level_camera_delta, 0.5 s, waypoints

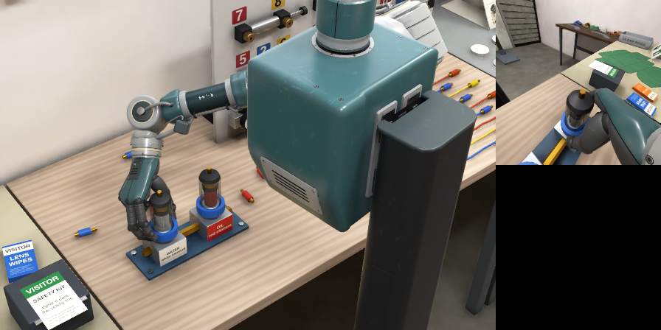R -166 1059 1113, 38 89 -25, -56 1 -83, 51, tips 14 14 124, 23 80 125, 6 79 125, -10 43 56, -22 42 51. Base. Camera 1136, 0 63 78, 100 -1 0

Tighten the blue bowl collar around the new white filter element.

R502500499500519500486t501506500i499497500m500497500r500500500l501499501 B500500500
